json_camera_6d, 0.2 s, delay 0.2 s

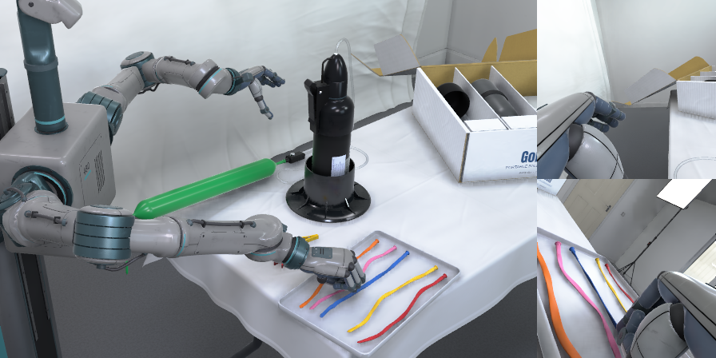R 167 221 1541, 43 79 44, 90 -33 -29, 0, tips 22 45 80, 18 50 119, 6 36 87, -9 31 78, -20 32 71. L 16 -206 1947, 62 59 52, -26 78 -57, 93, tips 15 10 122, 21 -104 119, 4 -105 123, -12 -106 119, -28 -101 99. Camera 1007, 1 -85 -52
{"right": {"position": [0.167, 0.221, 1.541], "rotation": [0.078, -0.522, 0.849, 0.899, -0.331, -0.287], "gripper": 0.000, "thumb": [0.022, 0.045, 0.080], "index": [0.018, 0.050, 0.119], "middle": [0.006, 0.036, 0.087], "ring": [-0.009, 0.031, 0.078], "little": [-0.020, 0.032, 0.071]}, "left": {"position": [0.016, -0.206, 1.947], "rotation": [0.740, -0.224, -0.634, -0.256, 0.779, -0.573], "gripper": 0.093, "thumb": [0.015, 0.010, 0.122], "index": [0.021, -0.104, 0.119], "middle": [0.004, -0.105, 0.123], "ring": [-0.012, -0.106, 0.119], "little": [-0.028, -0.101, 0.099]}}

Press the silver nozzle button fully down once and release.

{"right": {"position": [0.165, 0.222, 1.543], "rotation": [0.082, -0.519, 0.851, 0.902, -0.325, -0.286], "gripper": 0.000, "thumb": [0.021, 0.045, 0.080], "index": [0.018, 0.049, 0.119], "middle": [0.006, 0.036, 0.087], "ring": [-0.009, 0.032, 0.078], "little": [-0.019, 0.032, 0.072]}, "left": {"position": [0.016, -0.206, 1.947], "rotation": [0.740, -0.224, -0.634, -0.256, 0.779, -0.573], "gripper": 0.093, "thumb": [0.015, 0.010, 0.122], "index": [0.021, -0.104, 0.118], "middle": [0.004, -0.105, 0.123], "ring": [-0.013, -0.106, 0.119], "little": [-0.028, -0.101, 0.098]}}
